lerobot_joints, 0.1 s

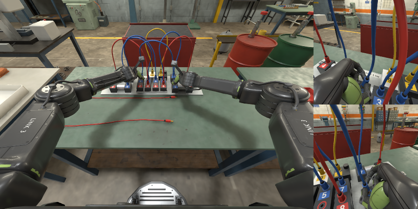R joints 84 28 -101 77 -147 48 -54, 697 -108 67, 40 47 -79, 81 -58 7, 3, tips 18 34 107, 20 58 108, 7 45 63, -10 44 55, -22 42 50. L joints 81 18 -97 55 40 -38 113, 755 98 60, 40 -49 -78, -82 -57 -6, 3, tips 18 -34 107, 19 -58 108, 7 -45 63, -10 -43 55, -22 -42 51. Torso joints 410. Base. Head 0 49. Camera 103 0 526, 66 0 -75, 0 -100 0
{"right_j1.pos": 83.6, "right_j2.pos": 28.2, "right_j3.pos": -100.8, "right_j4.pos": 77.2, "right_j5.pos": -147.2, "right_j6.pos": 47.9, "right_j7.pos": -54.4, "right_grip.pos": 3, "right_thumb_x.pos": 17.9, "right_thumb_y.pos": 33.7, "right_thumb_z.pos": 106.6, "right_index_x.pos": 19.9, "right_index_y.pos": 57.9, "right_index_z.pos": 108.3, "right_middle_x.pos": 6.6, "right_middle_y.pos": 45.3, "right_middle_z.pos": 62.6, "right_ring_x.pos": -10.2, "right_ring_y.pos": 43.8, "right_ring_z.pos": 55.4, "right_little_x.pos": -21.9, "right_little_y.pos": 42.0, "right_little_z.pos": 50.4, "left_j1.pos": 80.5, "left_j2.pos": 18.4, "left_j3.pos": -96.8, "left_j4.pos": 54.8, "left_j5.pos": 40.2, "left_j6.pos": -37.6, "left_j7.pos": 113.0, "left_grip.pos": 3, "left_thumb_x.pos": 18.2, "left_thumb_y.pos": -33.6, "left_thumb_z.pos": 106.7, "left_index_x.pos": 18.8, "left_index_y.pos": -58.1, "left_index_z.pos": 108.1, "left_middle_x.pos": 6.6, "left_middle_y.pos": -45.5, "left_middle_z.pos": 62.7, "left_ring_x.pos": -9.8, "left_ring_y.pos": -43.0, "left_ring_z.pos": 55.4, "left_little_x.pos": -22.2, "left_little_y.pos": -41.6, "left_little_z.pos": 50.9, "t1.pos": 409.8, "forward.pos": 0.0, "left.pos": 0.0, "turn_left.pos": 0.0, "pan.pos": 0.1, "tilt.pos": 48.7}

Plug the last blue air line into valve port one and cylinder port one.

{"right_j1.pos": 83.0, "right_j2.pos": 28.4, "right_j3.pos": -100.9, "right_j4.pos": 77.0, "right_j5.pos": -147.9, "right_j6.pos": 47.3, "right_j7.pos": -54.0, "right_grip.pos": 0, "right_thumb_x.pos": 19.2, "right_thumb_y.pos": 42.8, "right_thumb_z.pos": 101.7, "right_index_x.pos": 20.6, "right_index_y.pos": 49.1, "right_index_z.pos": 103.5, "right_middle_x.pos": 6.1, "right_middle_y.pos": 45.3, "right_middle_z.pos": 62.5, "right_ring_x.pos": -10.5, "right_ring_y.pos": 43.7, "right_ring_z.pos": 55.4, "right_little_x.pos": -21.3, "right_little_y.pos": 41.3, "right_little_z.pos": 51.1, "left_j1.pos": 80.3, "left_j2.pos": 18.9, "left_j3.pos": -96.8, "left_j4.pos": 55.1, "left_j5.pos": 40.1, "left_j6.pos": -37.5, "left_j7.pos": 112.9, "left_grip.pos": 0, "left_thumb_x.pos": 19.0, "left_thumb_y.pos": -43.7, "left_thumb_z.pos": 101.8, "left_index_x.pos": 20.3, "left_index_y.pos": -49.2, "left_index_z.pos": 103.0, "left_middle_x.pos": 6.6, "left_middle_y.pos": -45.0, "left_middle_z.pos": 62.4, "left_ring_x.pos": -10.2, "left_ring_y.pos": -42.7, "left_ring_z.pos": 55.1, "left_little_x.pos": -21.7, "left_little_y.pos": -42.3, "left_little_z.pos": 50.5, "t1.pos": 409.8, "forward.pos": 0.0, "left.pos": 0.0, "turn_left.pos": 0.0, "pan.pos": 0.1, "tilt.pos": 48.7}
